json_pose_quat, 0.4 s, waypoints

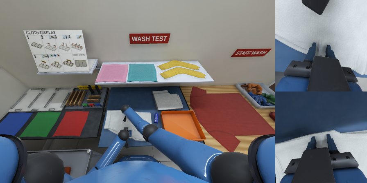R 570 99 800, 37 0 -93, -1 -100 0, 38. L 365 95 800, 37 -1 -93, -1 -100 0, 36. Base. Head 0 50. Camera 106 0 1688, 64 0 -76, 0 -100 0
{"right": {"position": [0.570, 0.099, 0.800], "rotation": [0.000, 0.982, -0.004, 0.190], "gripper": 0.038}, "left": {"position": [0.365, 0.095, 0.800], "rotation": [0.002, 0.982, -0.005, 0.190], "gripper": 0.036}, "base": [0.000, 0.000, 0.000], "head": [0.000, 0.871]}

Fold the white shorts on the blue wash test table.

{"right": {"position": [0.570, 0.098, 0.797], "gripper": 0.028}, "left": {"position": [0.365, 0.095, 0.797], "rotation": [0.002, 0.982, -0.005, 0.189], "gripper": 0.026}}
